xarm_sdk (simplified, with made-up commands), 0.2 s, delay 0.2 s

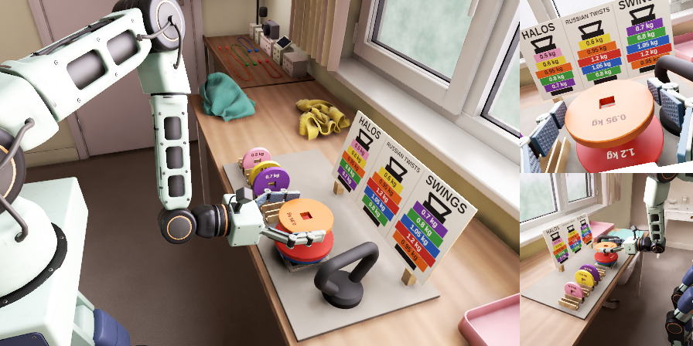R 520 156 877, 98 4 -20, 4 -100 0, 119. Base. Camera 251 -375 1421, 23 77 -59, 96 -28 2
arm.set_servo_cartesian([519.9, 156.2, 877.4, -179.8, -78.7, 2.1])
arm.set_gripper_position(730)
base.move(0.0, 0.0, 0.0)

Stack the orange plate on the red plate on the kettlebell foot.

arm.set_servo_cartesian([519.3, 156.3, 863.9, -178.2, -79.3, 0.5])
arm.set_gripper_position(647)
